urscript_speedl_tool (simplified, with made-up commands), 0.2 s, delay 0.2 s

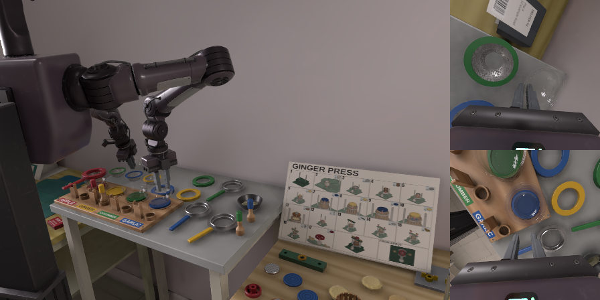R -252 523 1140, 0 100 0, 79 0 61, 24. L -478 603 1569, 8 93 37, 19 -37 91, 6. Base. Camera 636, -2 33 94, 100 7 0

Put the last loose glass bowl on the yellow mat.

right: speedl(in_tool([0.000, 0.000, 0.000, 0.00, 0.00, 0.00]), a=5)
right: rq_move(200)
left: speedl(in_tool([0.000, 0.000, 0.000, 0.00, 0.00, 0.00]), a=5)
left: rq_move(255)
set_base([0.000, 0.000, 0.00])
